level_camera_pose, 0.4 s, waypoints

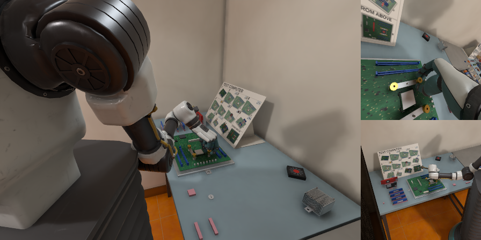R 108 454 654, 3 100 -2, 91 -3 -42, 15, tips 13 33 125, 24 63 126, 6 63 126, -10 43 56, -22 42 51. Base. Camera 510, -2 41 91, 100 6 0
R527613413503600498591497458015t500500500i500500500m500500500r500500500l500500500 B500500500

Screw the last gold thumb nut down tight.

R527613413503600501588497547021t501496500i499502500m500502500r500497508l500499505
